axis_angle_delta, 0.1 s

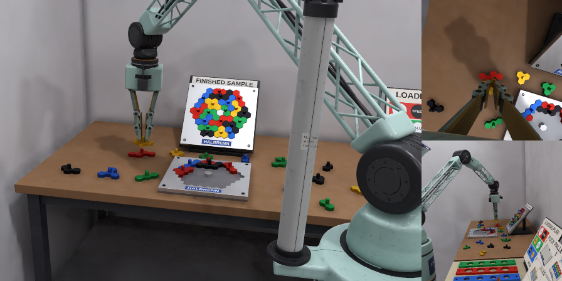R 624 686 95, 2 2 -100, 15 -99 -2, 11. Base. Camera -827 306 609, 94 9 -34, 12 -99 5

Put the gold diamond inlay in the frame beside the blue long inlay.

position: -2.2 -6.2 0.1; rotation: -0.15 0.16 -0.98 8.2; gripper: 0.0
base: 0.0 0.0 0.0
